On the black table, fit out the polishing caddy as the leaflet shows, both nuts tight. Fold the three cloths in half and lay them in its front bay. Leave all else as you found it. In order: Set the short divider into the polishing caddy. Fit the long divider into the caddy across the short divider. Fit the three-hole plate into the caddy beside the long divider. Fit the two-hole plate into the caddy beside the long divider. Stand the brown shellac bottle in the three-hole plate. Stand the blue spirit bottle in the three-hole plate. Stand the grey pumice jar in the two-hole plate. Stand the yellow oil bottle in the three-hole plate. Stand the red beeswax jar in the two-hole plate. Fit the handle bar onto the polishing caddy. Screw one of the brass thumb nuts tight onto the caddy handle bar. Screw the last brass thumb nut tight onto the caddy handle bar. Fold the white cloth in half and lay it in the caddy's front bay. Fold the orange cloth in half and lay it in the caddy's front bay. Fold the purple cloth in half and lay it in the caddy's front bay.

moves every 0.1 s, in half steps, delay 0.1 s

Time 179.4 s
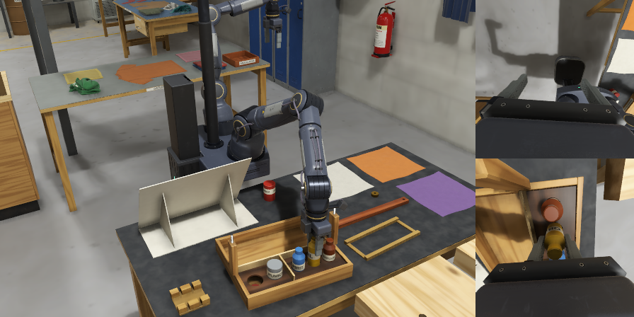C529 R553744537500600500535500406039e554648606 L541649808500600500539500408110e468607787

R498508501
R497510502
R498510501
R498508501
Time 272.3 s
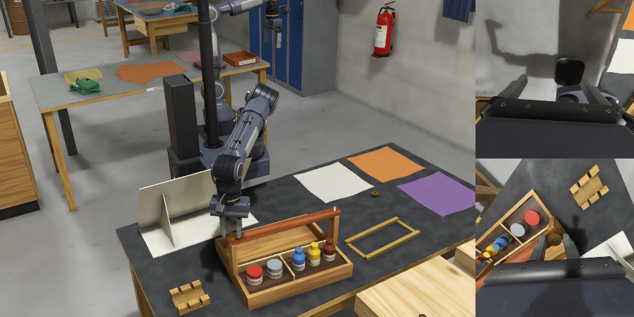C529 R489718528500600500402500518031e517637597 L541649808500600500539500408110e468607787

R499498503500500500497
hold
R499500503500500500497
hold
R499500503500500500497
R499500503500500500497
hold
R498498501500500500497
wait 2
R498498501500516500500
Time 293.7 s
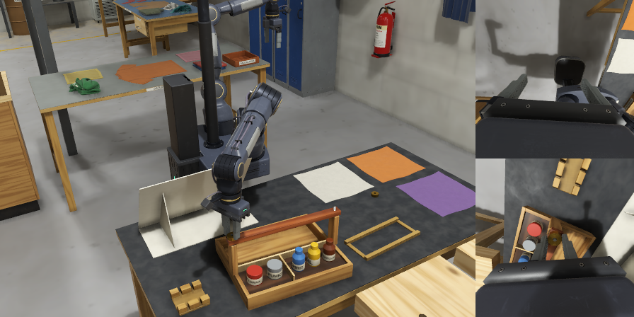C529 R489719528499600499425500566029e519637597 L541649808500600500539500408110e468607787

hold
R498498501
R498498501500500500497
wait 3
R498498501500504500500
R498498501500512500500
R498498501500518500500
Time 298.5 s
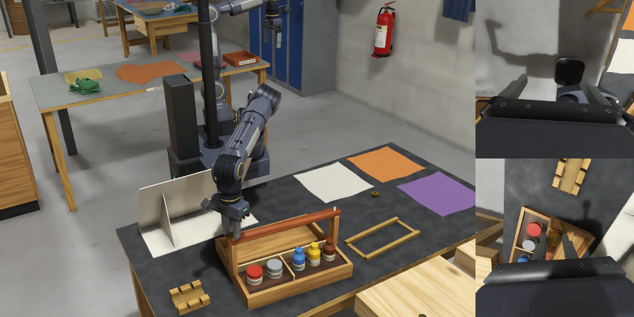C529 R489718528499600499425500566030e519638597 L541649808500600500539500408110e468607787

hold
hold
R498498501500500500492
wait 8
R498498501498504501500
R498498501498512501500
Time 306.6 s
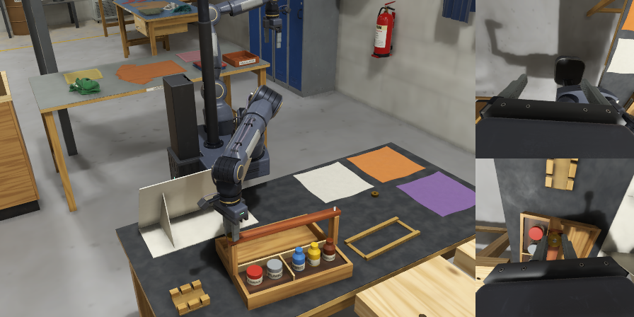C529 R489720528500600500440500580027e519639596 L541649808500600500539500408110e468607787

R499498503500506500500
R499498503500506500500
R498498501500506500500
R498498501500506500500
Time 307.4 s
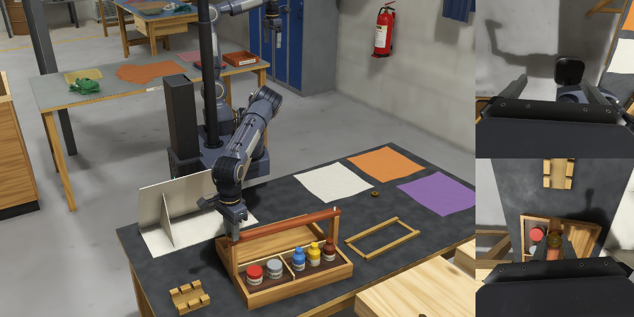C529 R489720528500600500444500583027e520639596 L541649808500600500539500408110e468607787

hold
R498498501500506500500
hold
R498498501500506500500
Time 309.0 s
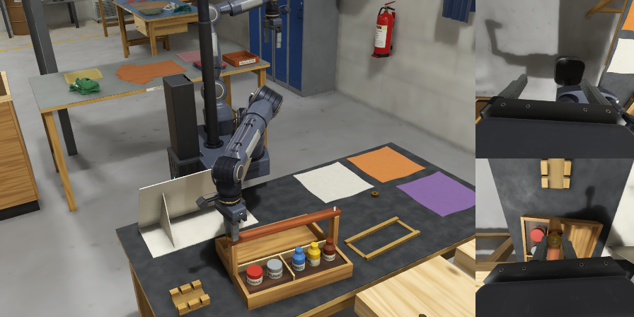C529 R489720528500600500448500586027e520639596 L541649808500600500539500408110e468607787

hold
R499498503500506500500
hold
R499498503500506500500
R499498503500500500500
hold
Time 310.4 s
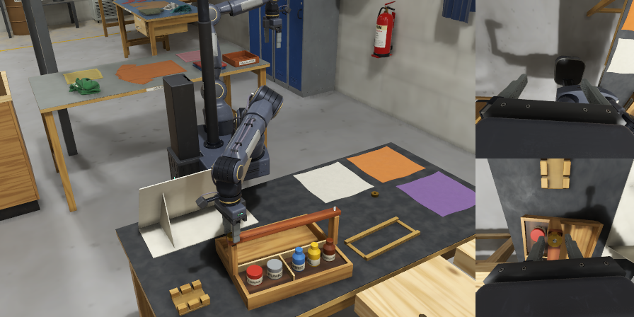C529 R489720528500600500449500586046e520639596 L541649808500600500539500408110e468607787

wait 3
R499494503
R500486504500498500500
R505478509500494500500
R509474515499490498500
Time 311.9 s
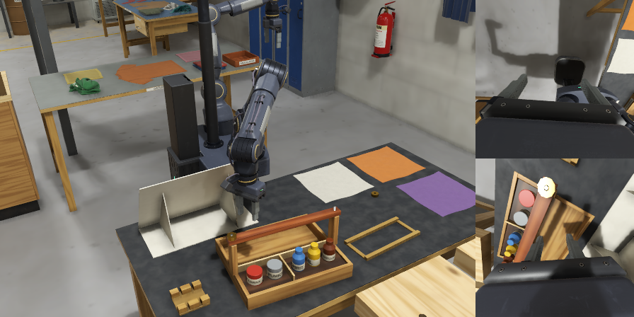C529 R504715551500600499417501556046e526618618 L541649808500600500539500408110e468607787

R559510568501468502500
R567514562502474499500
R571516558502478499500
R573518557500478500500
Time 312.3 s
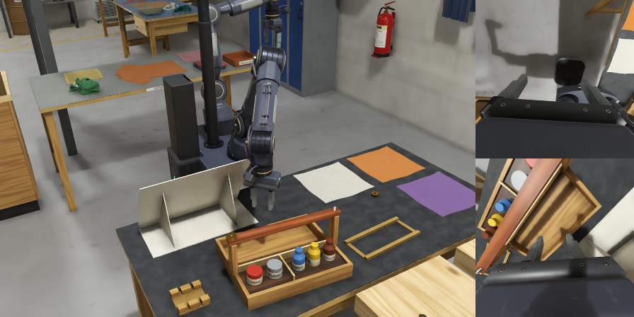C529 R516717563500600500408500538046e525613626 L541649808500600500539500408110e468607787

R573516557500476500500
R576516557500476500500
R575518556500478500500
R573518557502478499500
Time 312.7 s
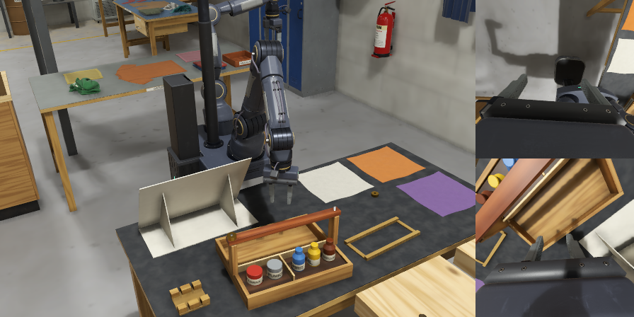C529 R534722576499600499402500520046e524610633 L541649808500600500539500408110e468607787

R573518557502478499500
R575518556500476500500
R576518557500476500500
R575518556502478499500
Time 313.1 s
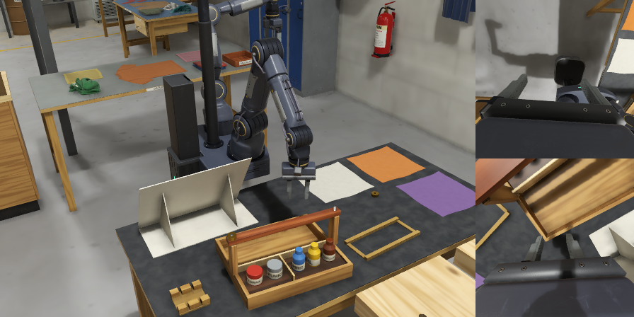C529 R550726588499600500400499503046e524610634 L541649808500600500539500408110e468607787

R574516554501478497500
R576518557499476498500
R574518558500476500500
R572516555500478500500
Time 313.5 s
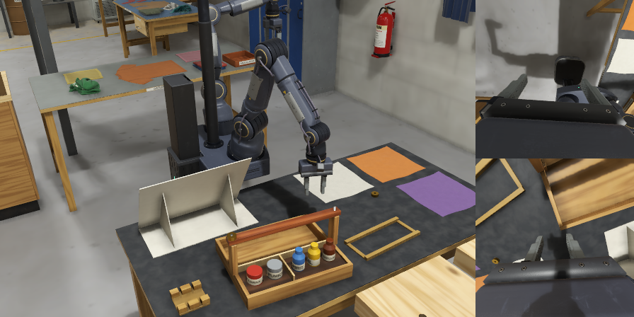C529 R566730600500600499401500486046e529611633 L541649808500600500539500408110e468607787

R575516556502476499500
R575518556502476499500e537518487
R575518556500478500500
R572518555499478498500
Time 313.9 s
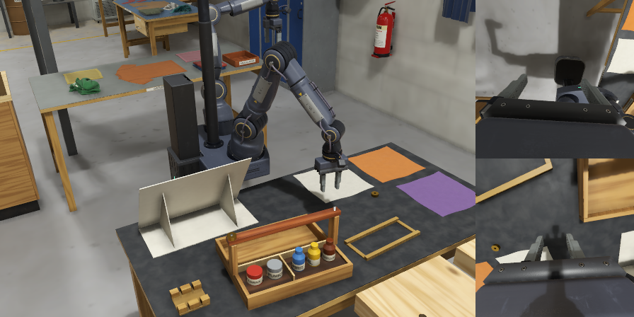C529 R580733610500600500404500471046e535614631 L541649809500600500539500408110e468607787

R573516557501476497500
R573516557502476499500
R573516557500478500500
R573518557500478500500
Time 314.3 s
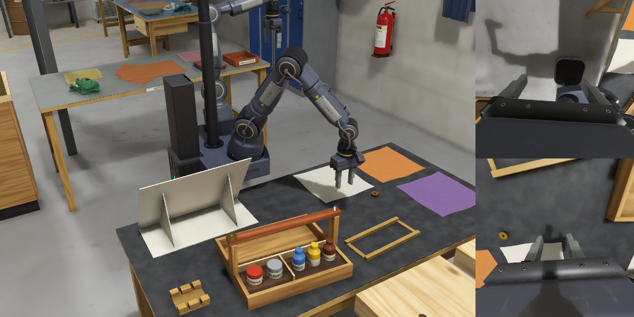C529 R598737623500600500411500454046e549621631 L542649808500600500539500408110e468607787

R574516554499478498500
R575518556499476498500
R573516557500476500500
R573518557502476499500e554542512
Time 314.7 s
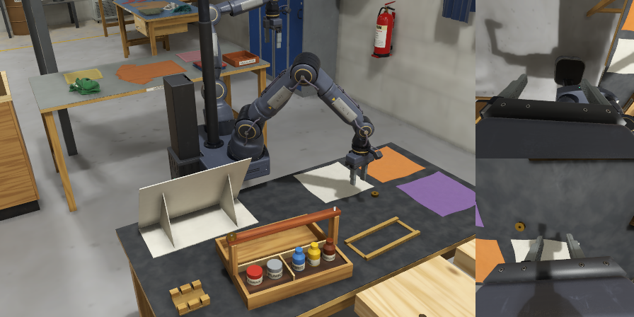C529 R612741633500600499419499442046e558626634 L541649808500600500539500408110e468607787

R563522547502478499500e550544510
R553530538499480498500e547544512
R539538526499482498500
R529544518502484499500
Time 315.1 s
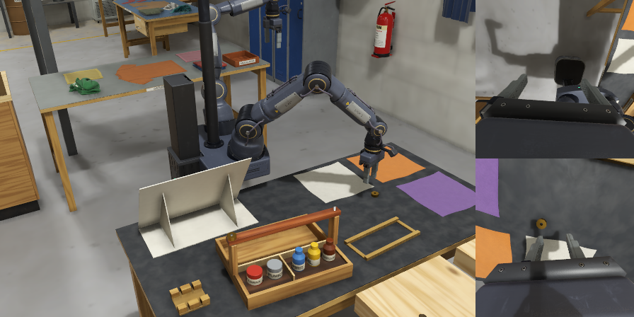C529 R627747644500600500431500428046e570637637 L541649808500600500539500408110e468607787

R521544508500488500500
R518540508499488498500
R514534508499490498500
R510526506502492499500
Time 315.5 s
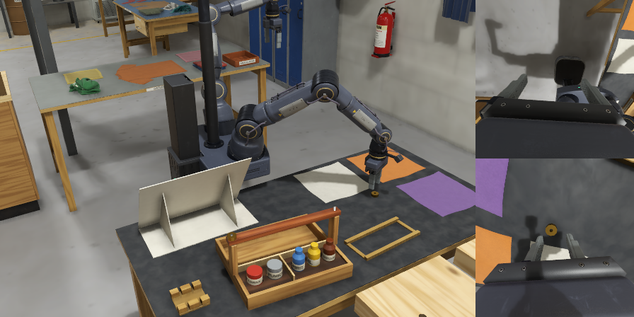C529 R632757647500600500438500421046e576645638 L541649808500600500539500408110e468607787

R507516503
R503508501500498500500
R500502500
R498500501
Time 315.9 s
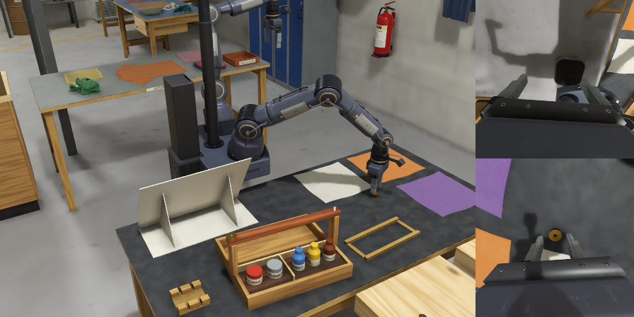C529 R634760647500600500441500420046e578647638 L541649808500600500539500408110e468607787

hold
hold
hold
R497500499500496500497
R497502499500492500500
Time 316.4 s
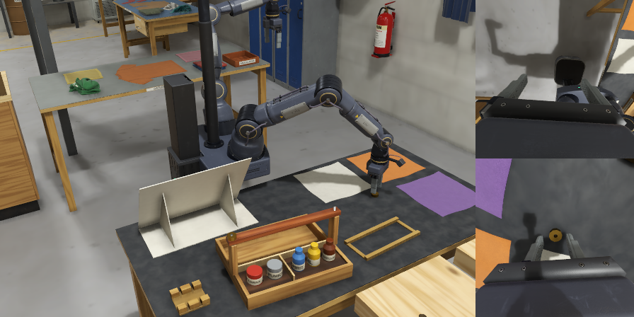C529 R634760647500600500441500419046e578647638 L541649808500600500539500408110e468607787

R497506499499486498500
R498510501499482498500
R498514501500476500500
R497516499500472500500
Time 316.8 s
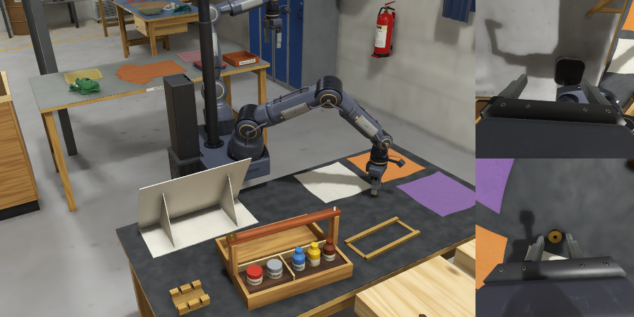C529 R634762647500600500450500413043e578648637 L541649808500600500539500408110e468607787

R496516498500472500500
R496512500500478500500
R498506501500486500500
R498502501500492500500
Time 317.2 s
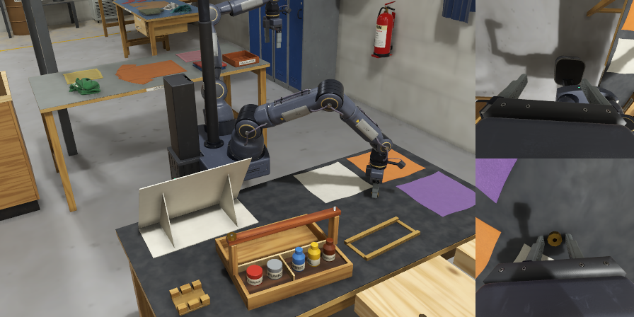C529 R633765647500600500466500406043e579651636 L541649808500600500539500408110e468607787

hold
R497500499500498500500
hold
hold
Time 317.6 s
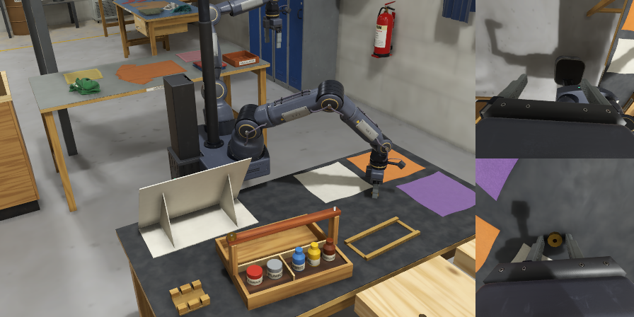C529 R633766647500600500469500405043e579651636 L541649808500600500539500408110e468607787

hold
R498498501501500497495
hold
R497498499500500500500
R499498498500500500495
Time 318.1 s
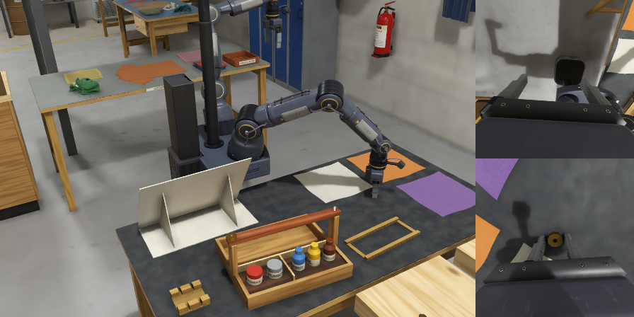C529 R633766647501600500469500405038e579651636 L541649808500600500539500408110e468607787

R498498501500500500500
R498498501500500500495
hold
R497498499500500500495
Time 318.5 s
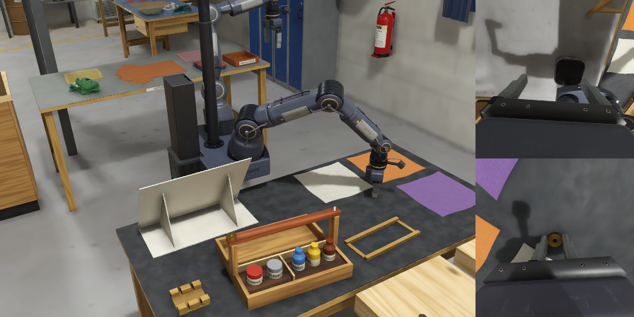C529 R633766647500600500469500405029e579651636 L541649808500600500539500408110e468607787

hold
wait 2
R500498500500500500495
hold
R498498501
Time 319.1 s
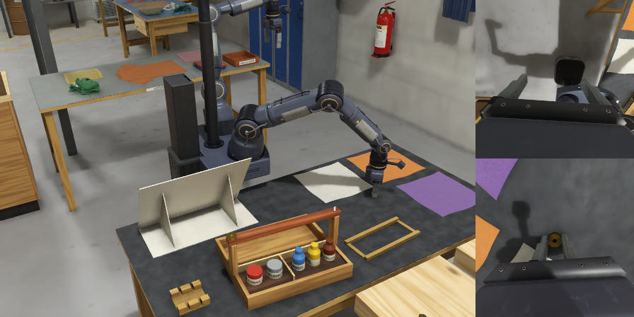C529 R634766647500600500469500405027e579651636 L541649808500600500539500408110e468607787

hold
R497494499
R497488499
R498476501500498500500
R498462501500496500500
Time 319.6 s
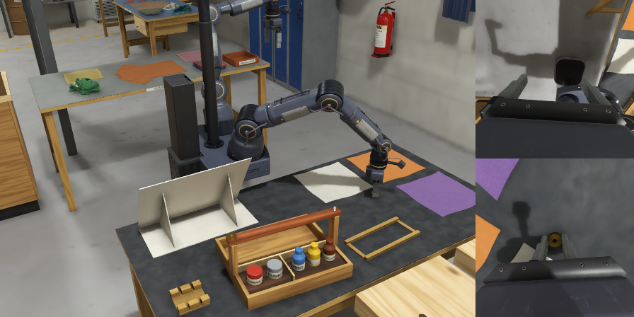C529 R633765647500600500469500405027e579651636 L542649808500600500539500408110e468607787

R495450496500494500500
R491440489500492500500
R479438476500490500500
R467442457500488500500
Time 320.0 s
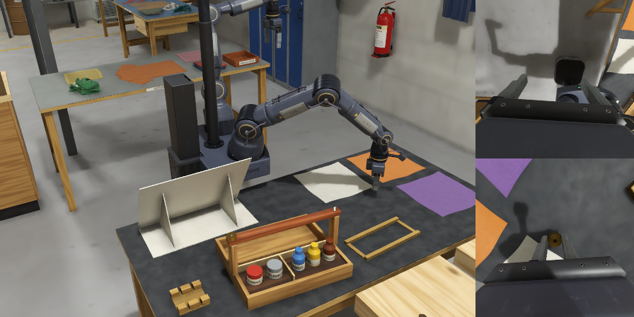C529 R632754645500600500474500403027e573642634 L541649808500600500539500408110e468607787

R456450442500486500500
R451454434500484500500e447464462
R450456432500484500500
R449456430500486500500
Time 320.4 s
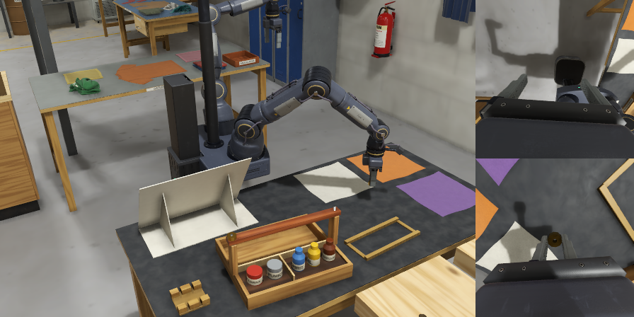C529 R623744633501600500485500401027e561634627 L541649808500600500539500408110e468607787

R450456432500486500500
R449456430498486501500
R449458430499484503500
R449456430500484500500
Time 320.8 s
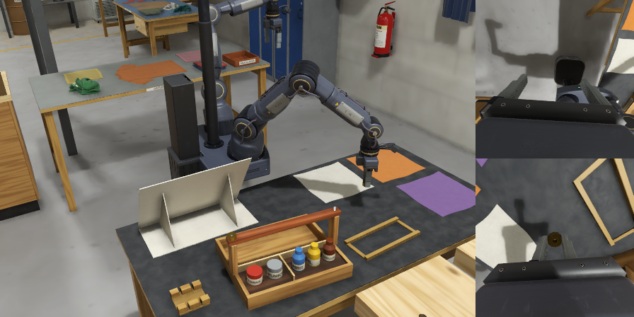C529 R614736620501600500494500400027e553628624 L541649808500600500539500408110e468607787

R449456430500486500500
R450456432500486500500
R449456430500484500500
R446456429500484500500
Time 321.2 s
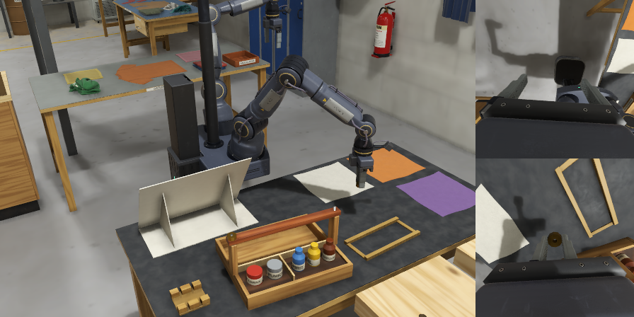C529 R603726604500600500507500400027e540621622 L541649808500600500539500408110e468607787

R450458432500486500500
R449456430498486501500
R449458430498484501500
R449462430500484500500
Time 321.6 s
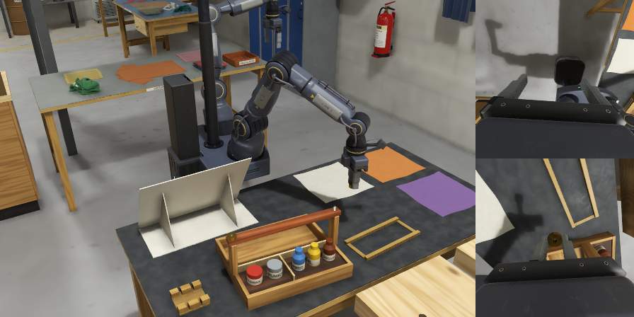C529 R594718591500600500516500401027e534619622 L541649808500600500539500408110e468607787

R447470427500486500500
R446482425500486500500
R446492425500486500500e485510479
R449496426500488500500
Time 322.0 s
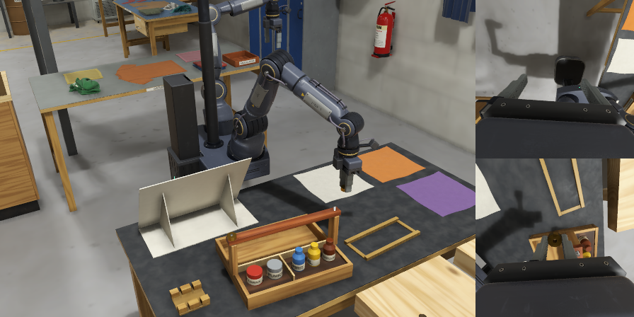C529 R583712575500600500527500404027e530618621 L541649808500600500539500408110e468607787

R455500436498490501500
R465506453498492501500
R477508469
R488508484
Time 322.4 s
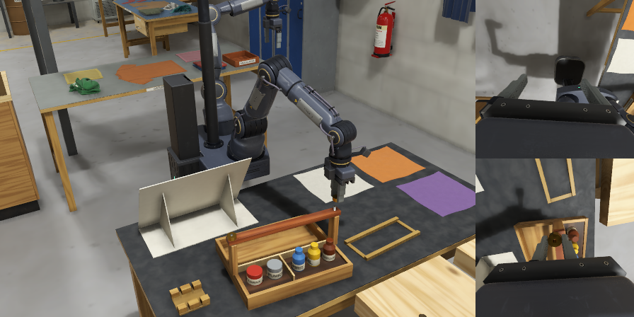C529 R574713562500600500534500406027e529621617 L541649808500600500539500408110e468607787

R493508492
R496504498
R496502500
hold
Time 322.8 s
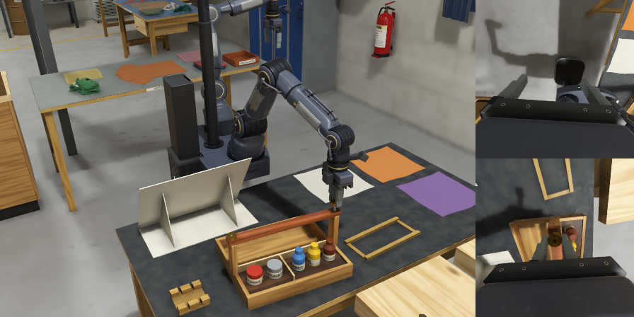C529 R573715559500600500535500406027e529622615 L541649808500600500539500408110e468607787

R498498501
hold
R498498501
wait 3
R498502501
R498504501
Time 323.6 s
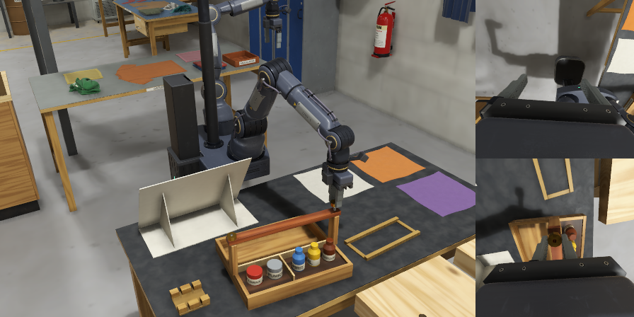C529 R573715559500600500535500406027e529622615 L541649808500600500539500408110e468607787

R498506501
R498504501
R498504501
R498504501
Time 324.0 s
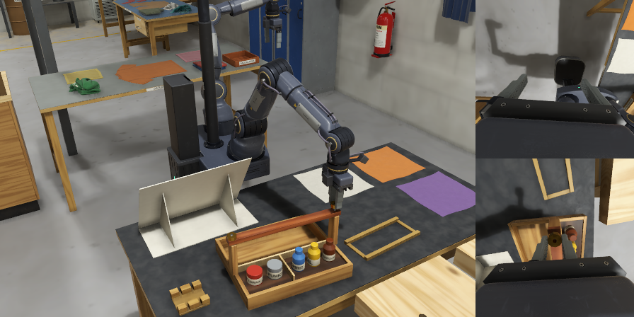C529 R573716559500600500535500406027e529623614 L541649808500600500539500408110e468607787

hold
R498502501
R498502501
R498504501
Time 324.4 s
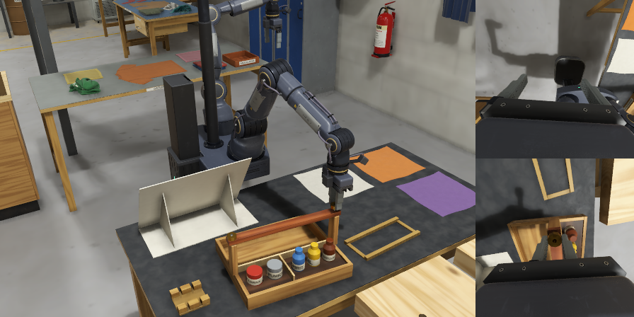C529 R573717559500600500535500406027e529623614 L541649808500600500539500408110e468607787

hold
R498502501
hold
R498498501
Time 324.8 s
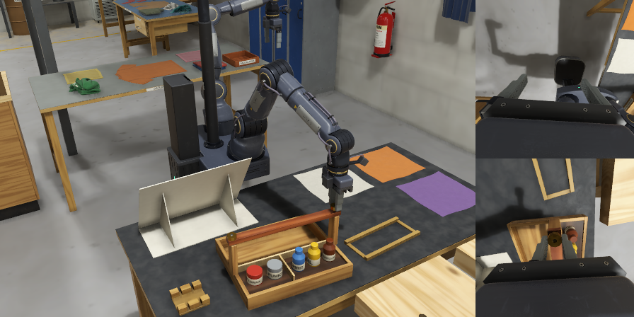C529 R573718559500600500535500406027e529623614 L541649808500600500539500408110e468607787

hold
hold
hold
hold
hold
R498498501500500500506
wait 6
R498498501502504499500
R498498501502516499500
R498498501500526500500
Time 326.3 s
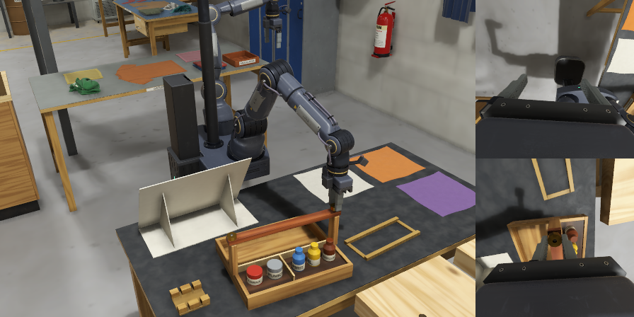C529 R573718559500600500530500405027e530623614 L541649808500600500539500408110e468607787

R498498501500532500500
R498498501500534500500
R498498501500532500500
R498498501500532500500
